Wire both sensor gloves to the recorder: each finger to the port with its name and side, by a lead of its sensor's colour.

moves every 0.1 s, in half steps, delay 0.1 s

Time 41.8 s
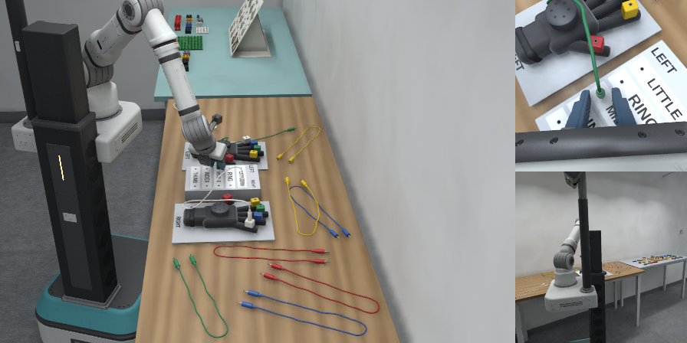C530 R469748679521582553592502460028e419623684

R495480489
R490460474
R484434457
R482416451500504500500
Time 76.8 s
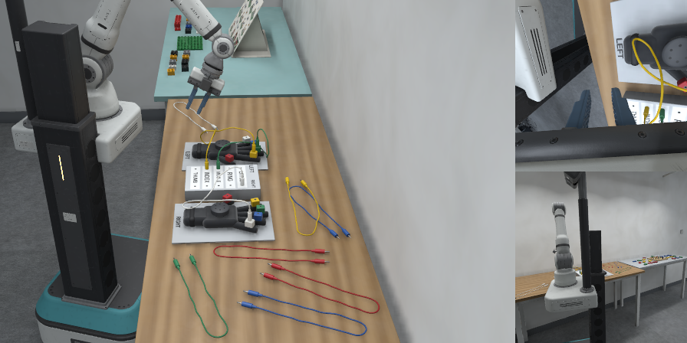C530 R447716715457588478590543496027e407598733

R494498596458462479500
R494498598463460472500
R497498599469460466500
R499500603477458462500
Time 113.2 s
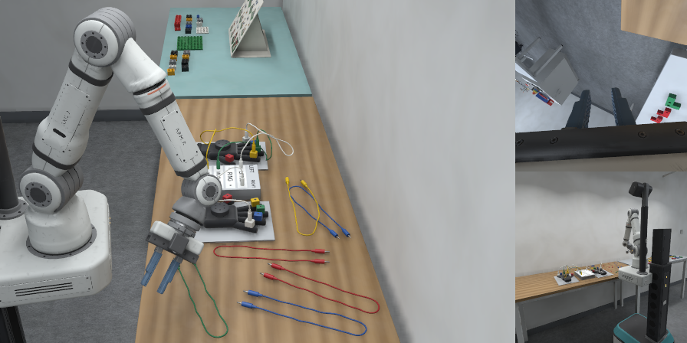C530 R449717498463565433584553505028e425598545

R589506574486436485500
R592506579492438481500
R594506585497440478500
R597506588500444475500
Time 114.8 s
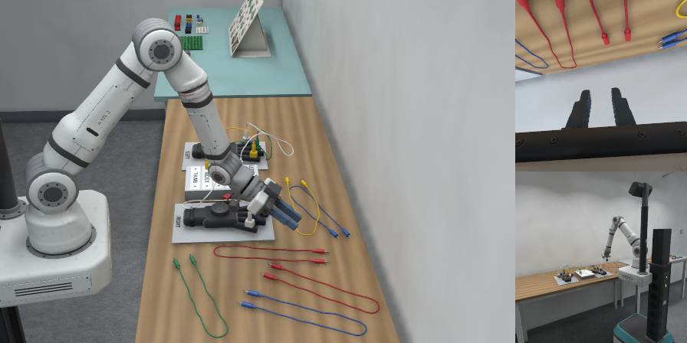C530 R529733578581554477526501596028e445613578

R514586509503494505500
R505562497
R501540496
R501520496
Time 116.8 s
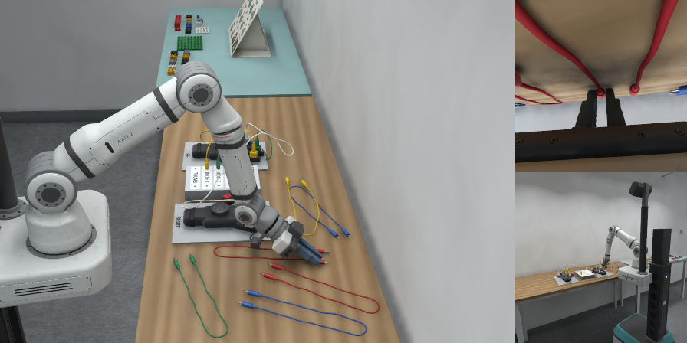C530 R543759575580557482522500598011e466638578

hold
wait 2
R500478500
R500452500
R500422500
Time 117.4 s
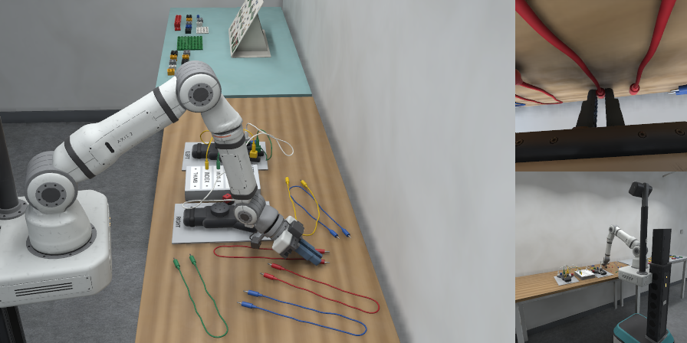C530 R543758575580557482522500598010e465636577

R499404502
R494386510503504497500
R489378521506508492500
R479388542519516485500
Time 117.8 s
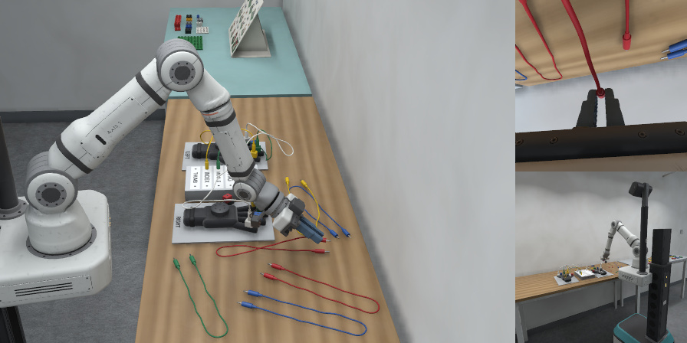C530 R543738576580557482523499597010e455622575

R470406565534524478500
R460434581544530477500
R454458593549530482500
R453476595552532484500
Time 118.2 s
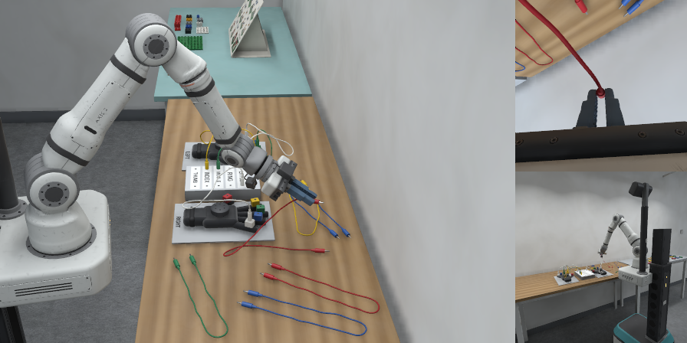C530 R537717588585549480536474590010e440610580

R453486595554534483500
R452490593554536483500
R453492589554538483500
R456492584554540483500
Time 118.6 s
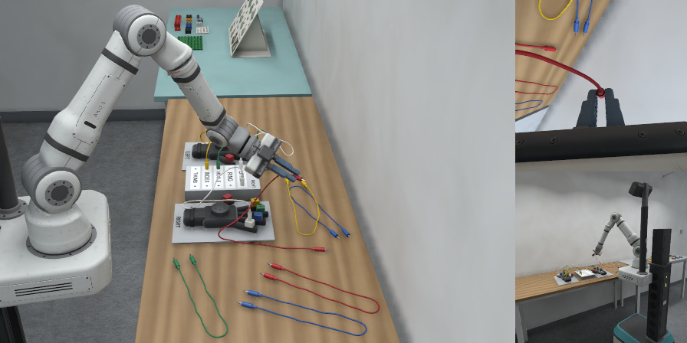C530 R527714609586546478550438561010e433610591

R458494582556540483500
R459494579555540481500
R459492578555542481500
R458494576556542483500
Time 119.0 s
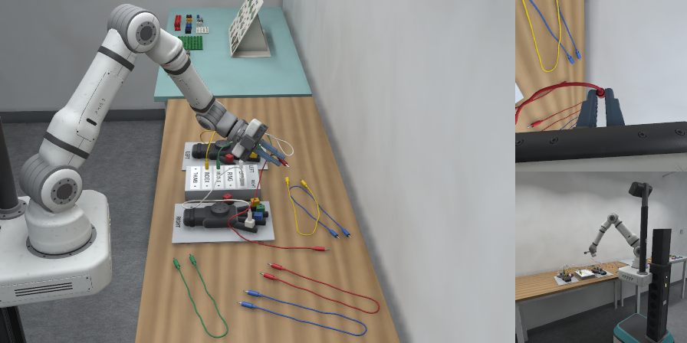C530 R517712627584545471550415514010e428612603

R460494573556542483500
R460494573556544483500
R460494573556544483500
R460496573554544483500
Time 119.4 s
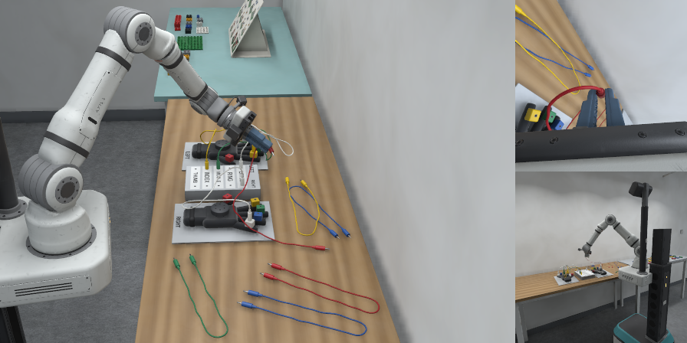C530 R509711643580547464534413464010e423616612

R460496573554546485500
R460496573555546487500
R458496576553546488500
R457496578553548490500
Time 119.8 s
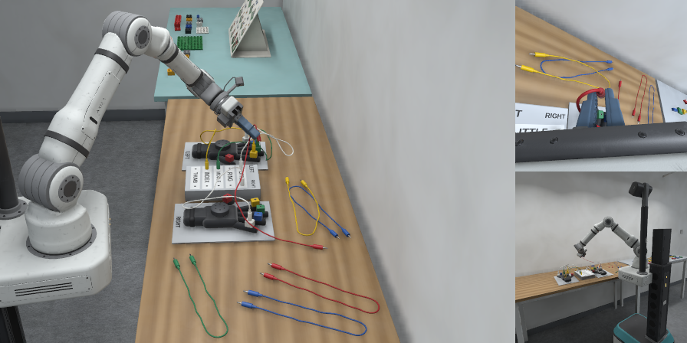C530 R500710659573554458505434425010e420622620

R455498580553548492500
R454498583552548492500
R453504587550548494500
R450520592547546497500
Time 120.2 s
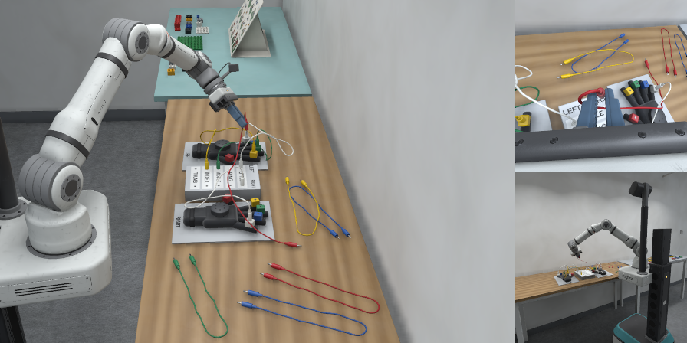C530 R491709676562565457471468410010e417628628

R451540590543546500500
R458570574533546502500
R468594555526542504500
R481602531513524503500
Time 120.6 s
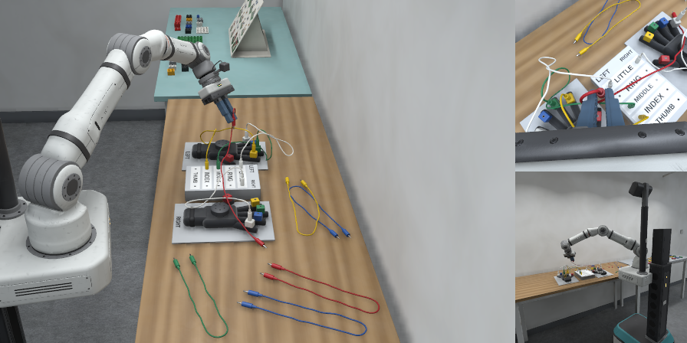C530 R481718695548578460440496420010e417643638

R493588512504508501500
R499566502
R500544500
R500522500
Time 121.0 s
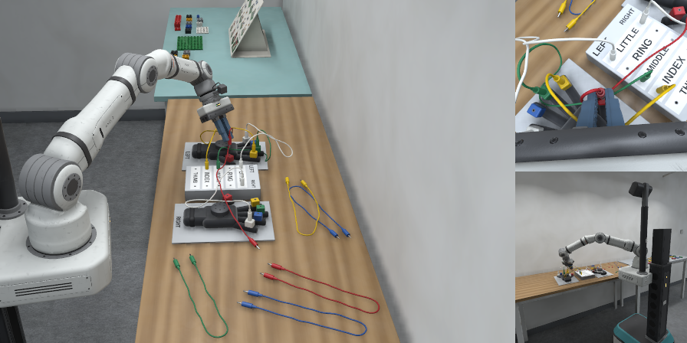C530 R478737699543581459431500428010e419657643

hold
hold
hold
hold
R500500498501484498500
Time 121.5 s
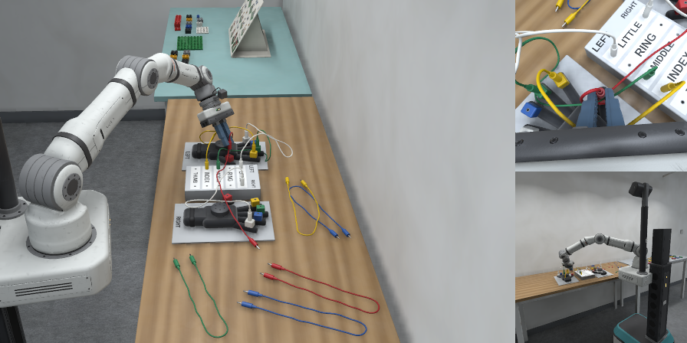C530 R478740699543581459431500427010e419658643

R500500498503466493500
R498498499503452495500
R498500499501440498500
R500500498502434500500
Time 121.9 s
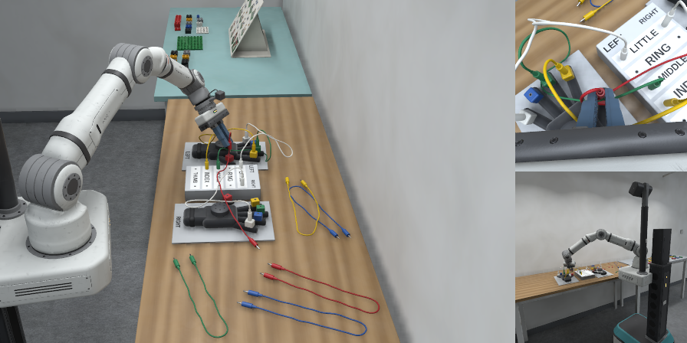C530 R478740699554580474454502411010e416648641

R500498498500432500500
R500498500500436500500
R500500500500442500500
R498500500500456502500
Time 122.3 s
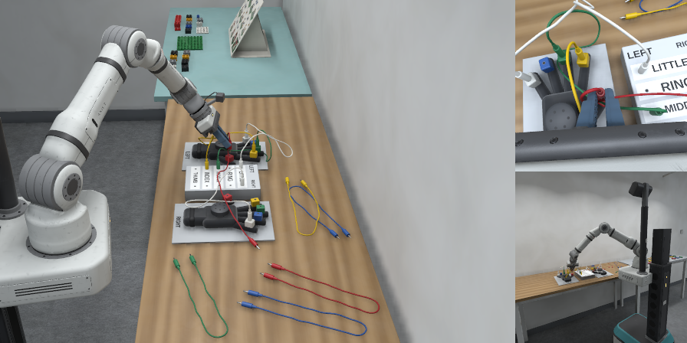C530 R478740699560580502501502400010e415634633

R498500499500468502500
R500500500500484500500
hold
R500498500
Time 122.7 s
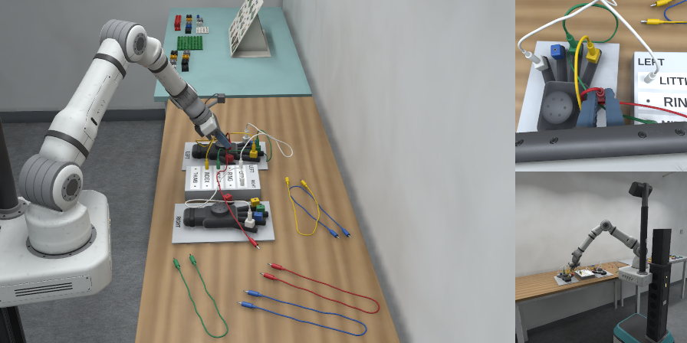C530 R478740699558580514520502402010e415629629

R500498500500500500500
hold
R500500500
R498504499
R497506497
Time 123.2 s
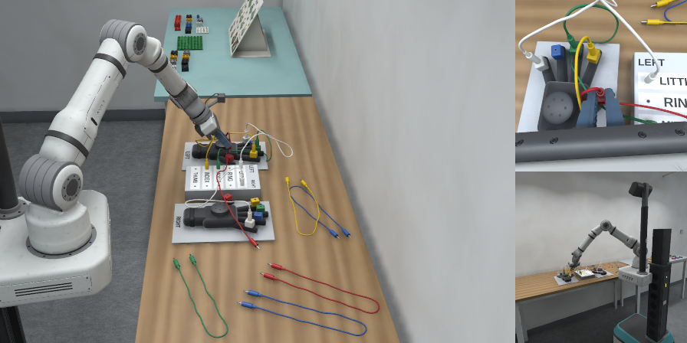C530 R478740699558580514520502402010e415629629

R498508499
R500510500
R500512500
R500512500
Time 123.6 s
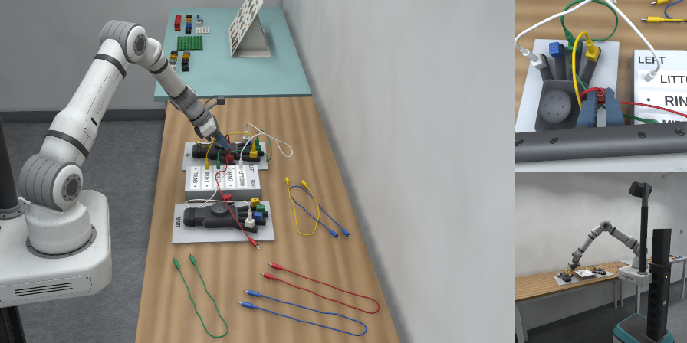C530 R477742699558580514520502402010e416630630

R500512500
R500512500
R500512500
R500516500
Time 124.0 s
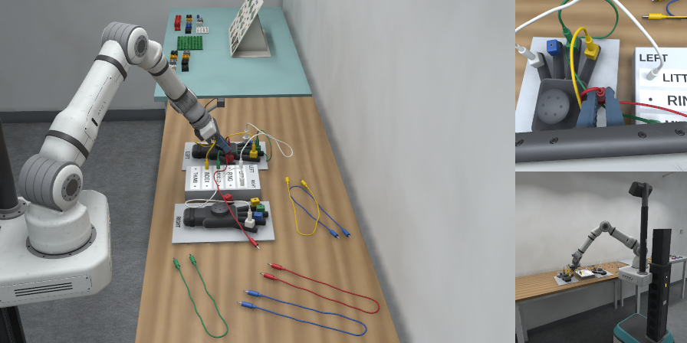C530 R478744699559580514520502402010e416631631

R500518500
R500518500
R500522500
R500526500
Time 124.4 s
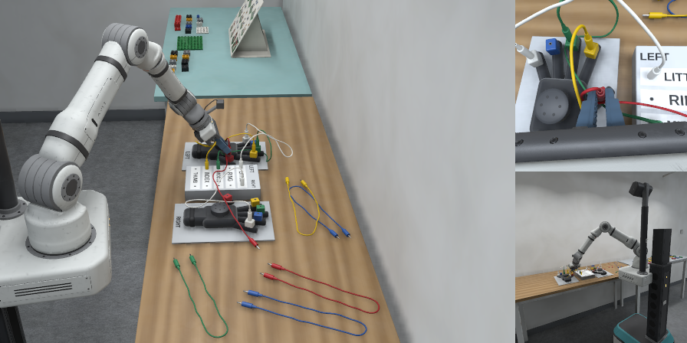C530 R477745699559579514520502402010e416632631

R500530500
R500534500
R500536500
R500532498
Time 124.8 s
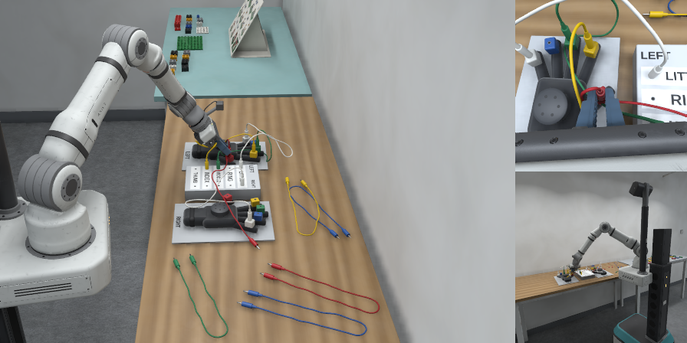C530 R478747699560579514520502402010e416633632

R500502500499500502500 B500500500
hold
hold
hold
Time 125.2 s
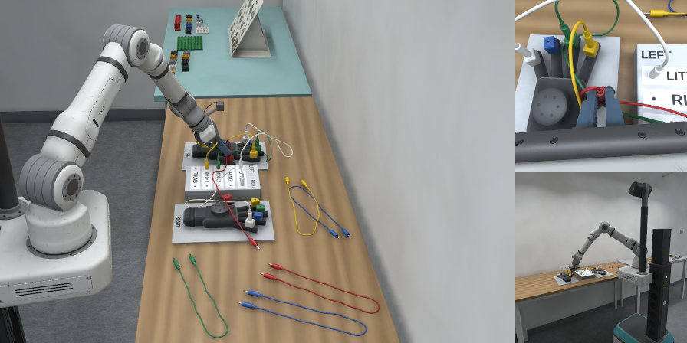C530 R478747699559579514520502402010e416633632

hold
hold
R500500498500500502518
R497496497
R486482495
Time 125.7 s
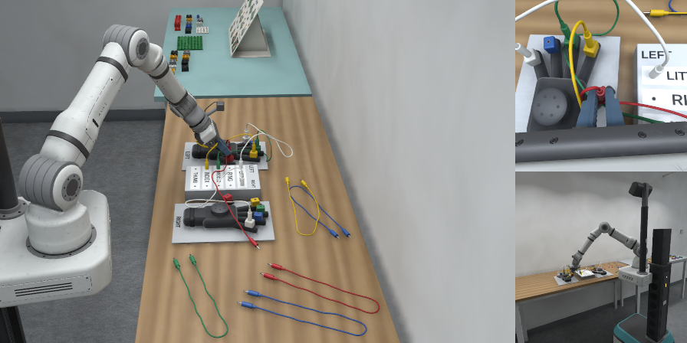C530 R478747699559579514520502402010e416633632

R471460492
R456438488
R444422482498498500500
R441408467487490499500
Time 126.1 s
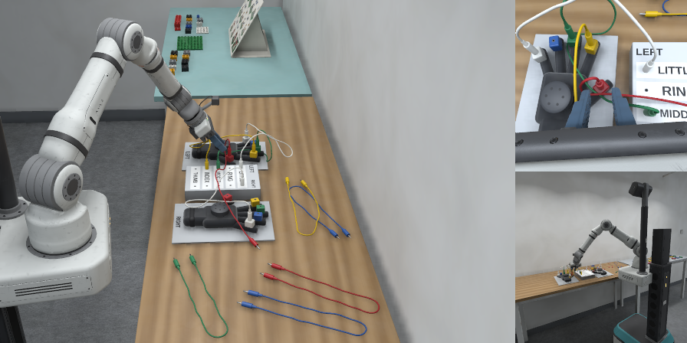C530 R472739697559580514520503402028e412626628

R447404449475482498500
R470418423463472500500
R496438404457464508500
R522464394454462515500
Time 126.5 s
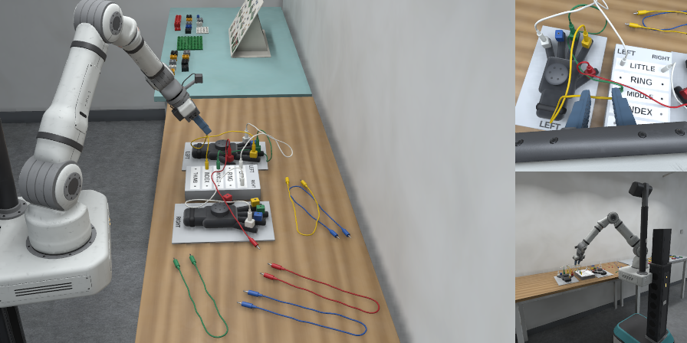C530 R461720687558581509533487406028e404611616

R538484392451462520500
R545498395452460524500
R546500399455458529500
R545500401461456534500
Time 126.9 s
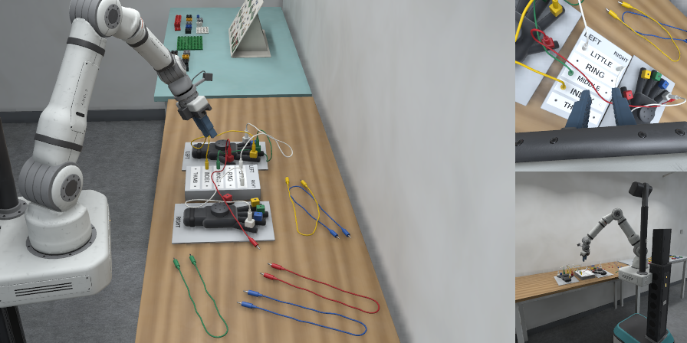C530 R468715664545589494561465429028e407604604

R542500406466454539500
R540502408475450543500
R541502410484450545500
R539500413496448544500
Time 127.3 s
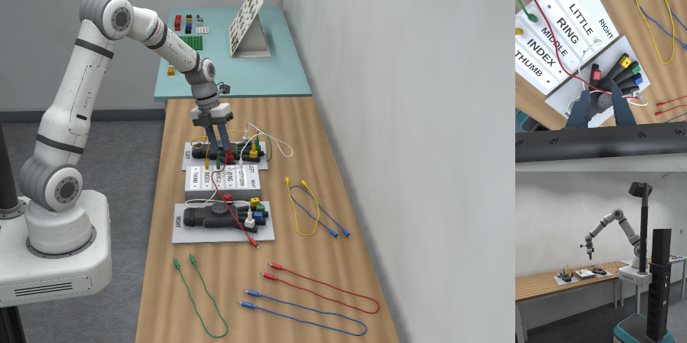C530 R476716644522596483589473462028e416603596

R540500415504448544500
R540498415514448542500
R541498414523448538500
R543498414534450531500
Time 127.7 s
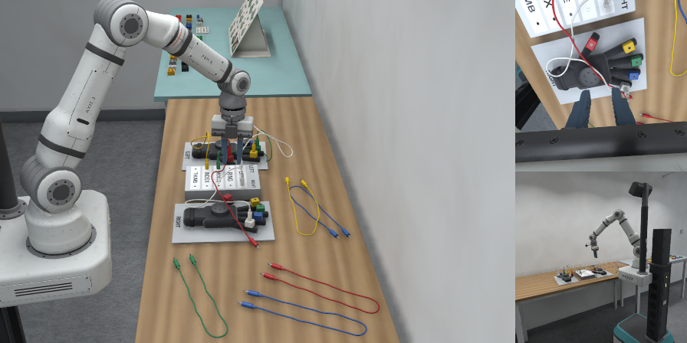C530 R484716625494599489600506498028e426603587

R546498415541452525500
R547504413545454518500
R548514415550458511500
R545534420551464507500
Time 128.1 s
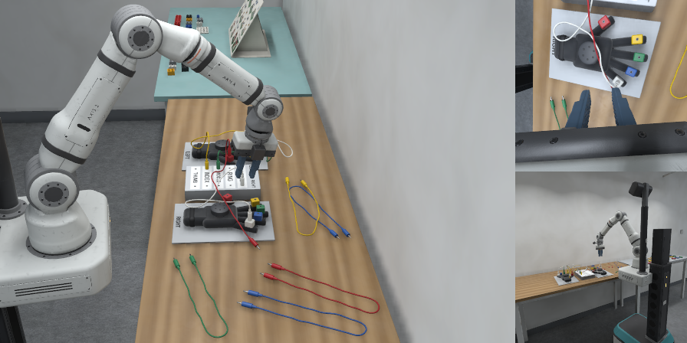C530 R493716606474596513591520537028e436606574

R540558427550468505500
R530588446542474503500
R518608465531480501500
R509606486516488500500
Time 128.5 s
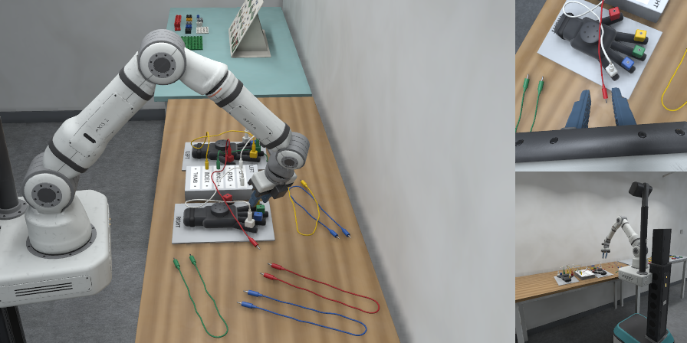C530 R502728590464585539579505561028e452617562

R503592495
R500566500
R498544500
R500522500
